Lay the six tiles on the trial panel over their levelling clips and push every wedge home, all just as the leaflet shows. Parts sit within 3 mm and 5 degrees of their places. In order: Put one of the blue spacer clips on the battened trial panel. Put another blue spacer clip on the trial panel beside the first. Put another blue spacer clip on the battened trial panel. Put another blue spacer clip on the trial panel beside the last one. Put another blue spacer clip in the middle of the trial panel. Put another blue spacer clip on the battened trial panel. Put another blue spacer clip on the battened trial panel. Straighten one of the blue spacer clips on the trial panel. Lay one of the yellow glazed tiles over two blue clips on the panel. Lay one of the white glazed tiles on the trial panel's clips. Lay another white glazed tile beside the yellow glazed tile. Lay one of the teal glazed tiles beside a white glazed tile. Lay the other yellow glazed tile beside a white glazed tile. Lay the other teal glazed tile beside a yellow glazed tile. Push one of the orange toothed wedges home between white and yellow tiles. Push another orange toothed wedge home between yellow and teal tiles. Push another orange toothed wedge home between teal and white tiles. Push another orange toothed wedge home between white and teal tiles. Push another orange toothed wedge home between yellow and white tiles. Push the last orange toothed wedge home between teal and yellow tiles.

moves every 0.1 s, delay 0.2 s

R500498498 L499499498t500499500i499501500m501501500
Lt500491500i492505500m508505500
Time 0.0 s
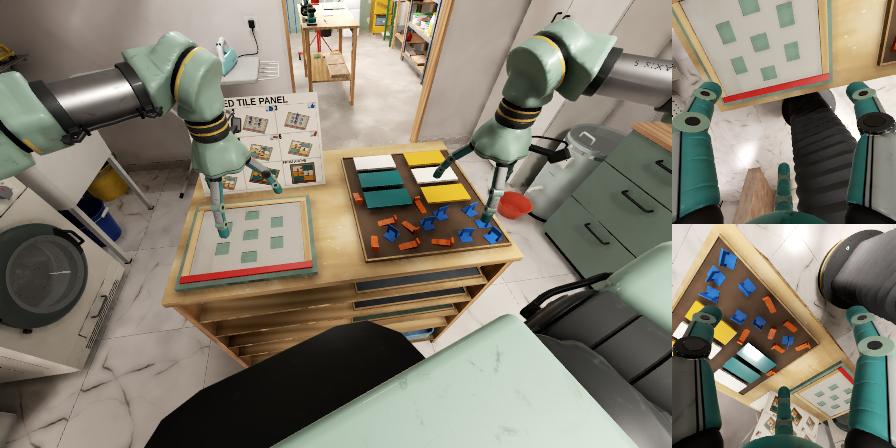C550 R575593354500600500410500457142t500418647i571541647m429541647e625534305 L451594346500600500590500543142t500582647i571459647m429459647e407535290 E475550

L500498498t500488500i490506500m510506500
Lt500489500i490506500m510506500
Lt500492500i491505500m509505500
L499498498t500494500i490505500m510505500
Lt500495500i490505500m510505500
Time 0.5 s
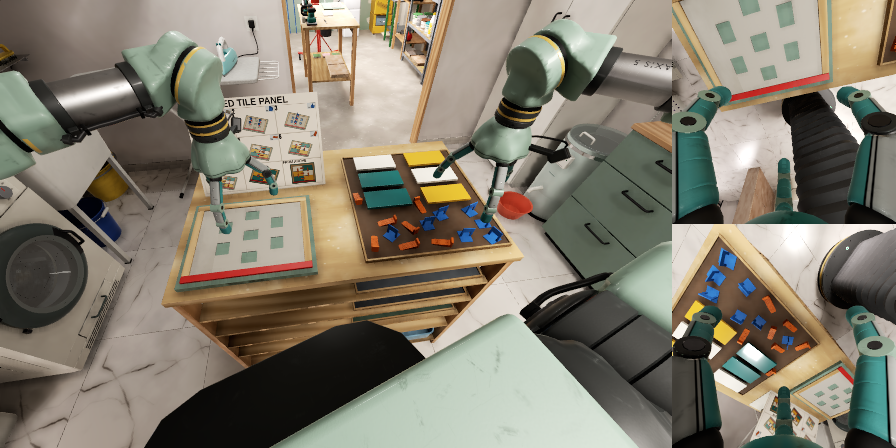C550 R575593354500600500410500457142t500418647i571541647m429541647e625534305 L451594346500600500590500543125t500571647i561465647m439465647e407534290 E475550

Lt500495500i490505500m510505500
Lt500493500i490506500m510506500
Lt500492500i490506500m510506500
Lt500492500i490506500m510506500
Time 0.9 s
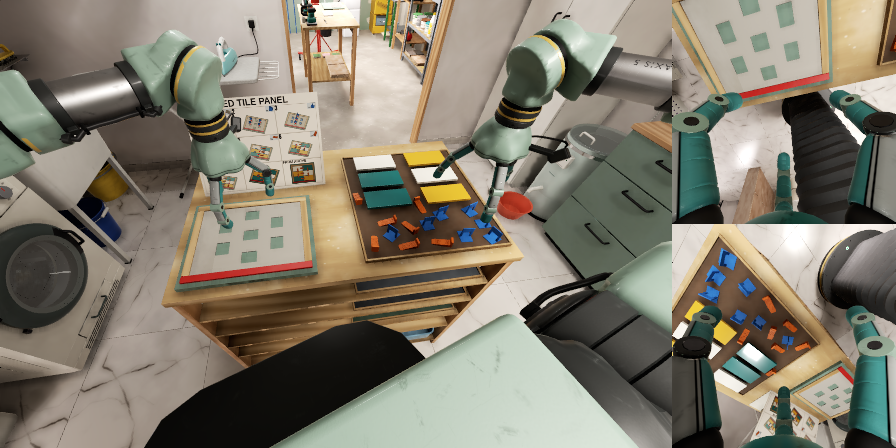C550 R575593354500600500410500457142t500418647i571541647m429541647e625534305 L451594346500600500590500543104t500564647i550471647m450471647e407534290 E475550

L499498497t500492500i490506500m510506500
Lt500492500i490506500m510506500
L499498497t500491500i490506500m510506500
Lt500489500i489506500m511506500
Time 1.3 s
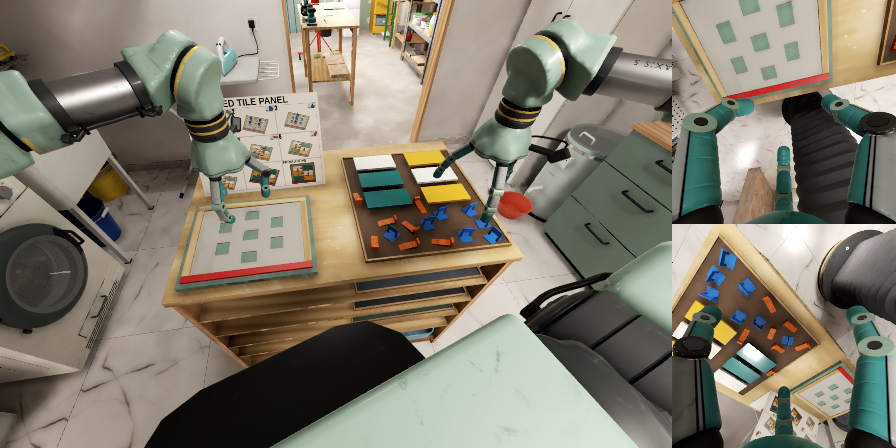C550 R575593354500600500410500457142t500418647i571541647m429541647e625534305 L451594345500600500590500543080t500554647i539477647m461477647e407534290 E475550

Lt500488500i489507500m511507500
Lt500488500i489507500m511507500
Lt500487500i489507500m511507500
Lt500487500i495503500m506503500
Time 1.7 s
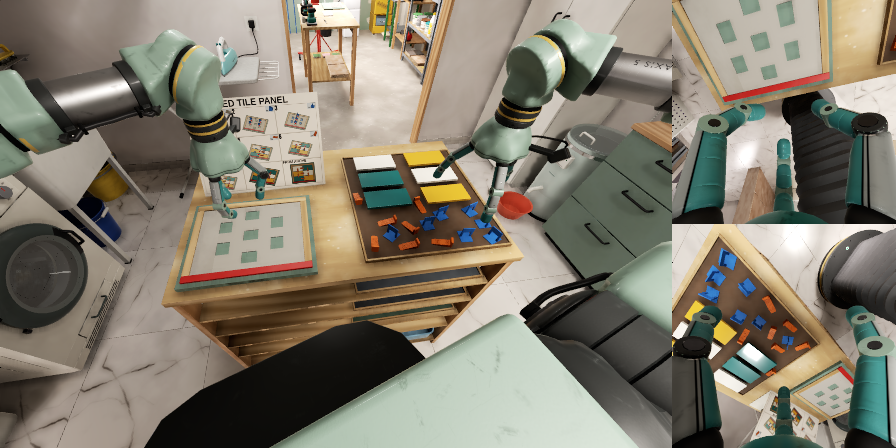C550 R575593354500600500410500457142t500418647i571541647m429541647e625534305 L451594345500600500590500543057t500544647i528483647m472483647e407534290 E475550

Lt500487499i495503499m505503499
Lt500490499i498501499m502501499 B500500499
Lt500497498i493504497m507504497 B502498494
Lt500497500i498501500m501501500 B505494485
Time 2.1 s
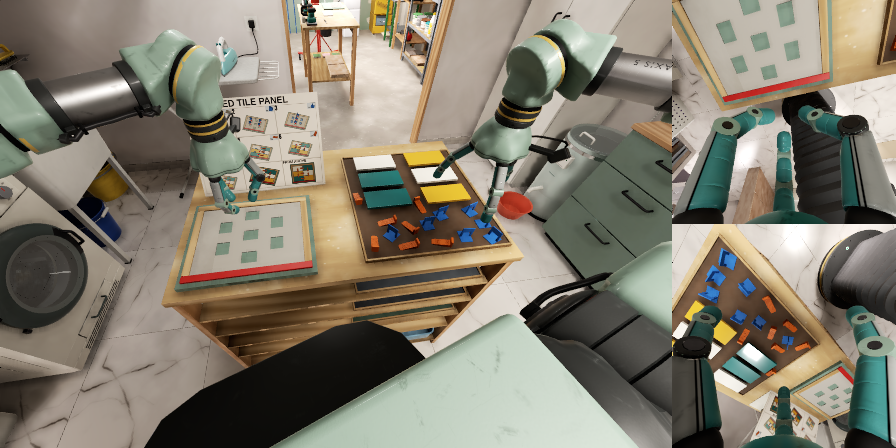C550 R575593354500600500410500457142t500418647i571541647m429541647e625534305 L451594345500600500590500543028t500526647i518490647m483490647e407534290 E475550

Lt500499500i498501500m502501500 B508489474
Lt500495499i496502498m504502498 B511485463
Lt500498501i501499501m499499501 B513481452
Lt500499500i498501500m502501500 B516477443
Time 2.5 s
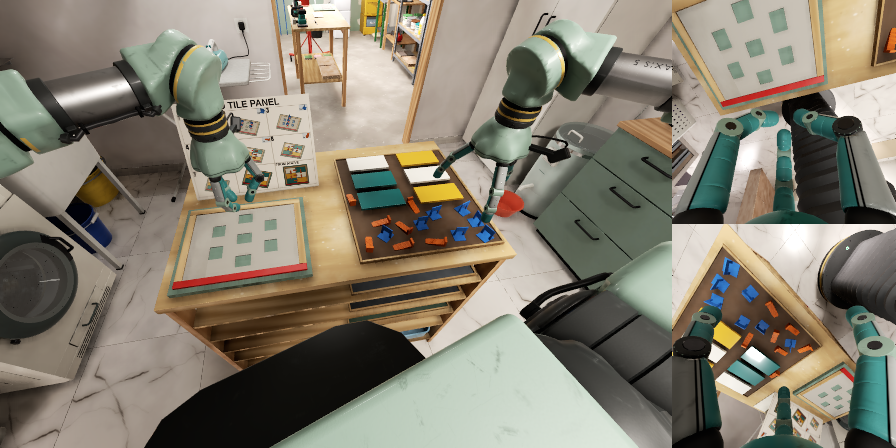C550 R575593355500600500410500457142t500418647i571541647m429541647e627534305 L451594346500600500590500543019t500521646i514492646m486492646e409534293 E475550

R502499498 Lt500497499i496502498m504503498 B518473436
Lt500499501i502499501m498499501 B520470430
Lt500500501i503498501 B521468424
Lt500501501 B522467420
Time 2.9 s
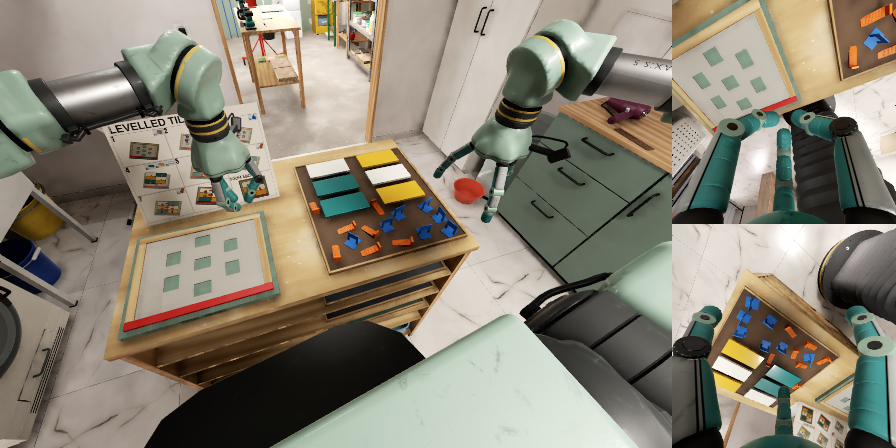C550 R575593355500600500410500457142t500418647i571541647m429541647e625534305 L451594345500600500590500543014t500518646i512493646m488493646e408534290 E475550

B522466417
L500498497 B522465416
B522465416
B522466418
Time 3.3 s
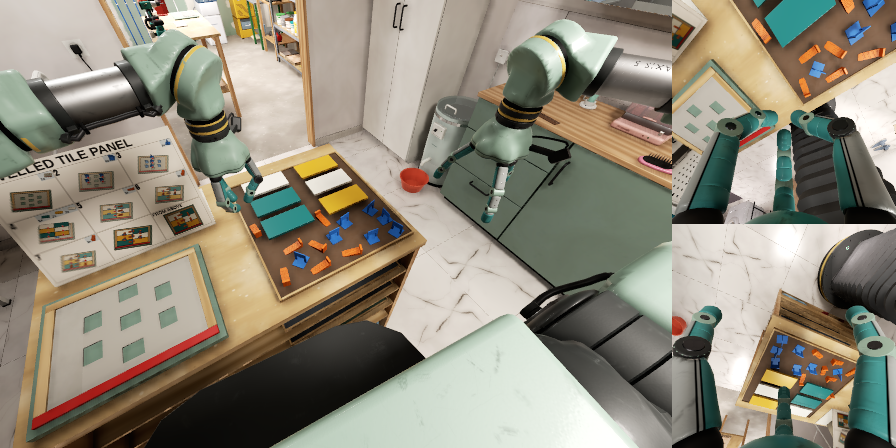C550 R575593354500600500410500457142t500418647i571541647m429541647e629534302 L451594345500600500590500543018t500518647i514492646m486492647e410534295 E475550

B522468421
B521470426
B519472432
B517475440
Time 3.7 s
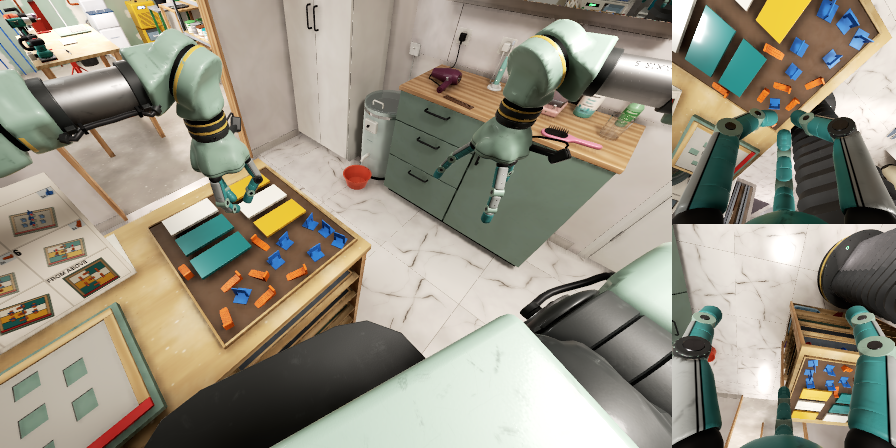C550 R575594354500600500410500457142t500418647i571541647m429541647e628534302 L451594345500600500590500543018t500517646i515491646m485492647e409534294 E475550

B514479448
B512483457
B509487467
B507491478
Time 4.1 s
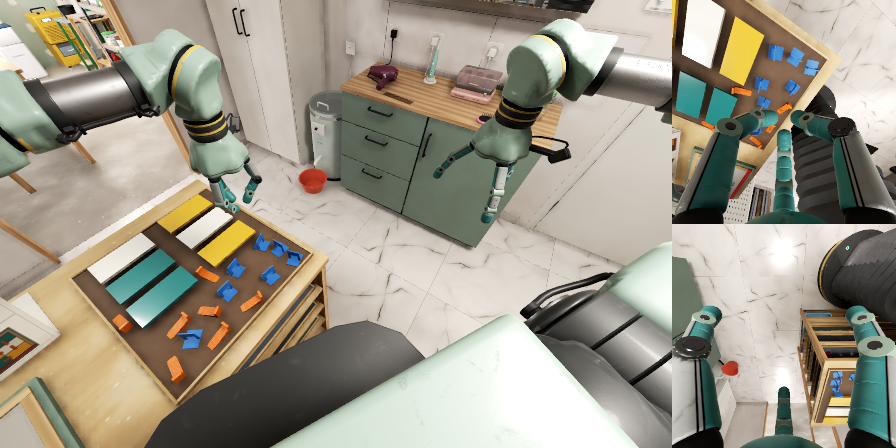C550 R574594354500600500410500457142t500418647i571541647m429541647e624534303 L451594344500600499590500543018t500517646i515491646m485492647e406534289 E475550

B503496489
hold
hold
hold
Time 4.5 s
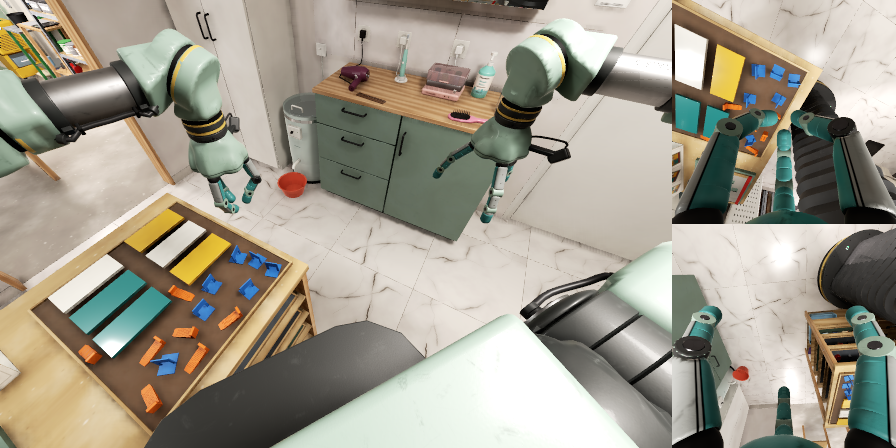C550 R574593354500600500410500457142t500418647i571541647m429541647e624534304 L450594345500600500590500543018t500517646i515491646m485492647e405534289 E475550

hold
hold
hold
hold
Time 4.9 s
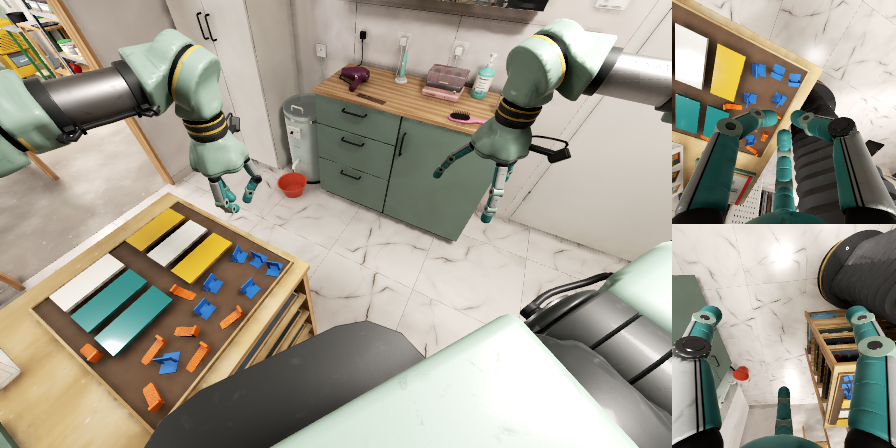C550 R575593354500600500410500457142t500418647i571541647m429541647e625534305 L451594345500600500590500543018t500517646i515491646m485492647e407534290 E475550

hold
hold
E503500
E519500
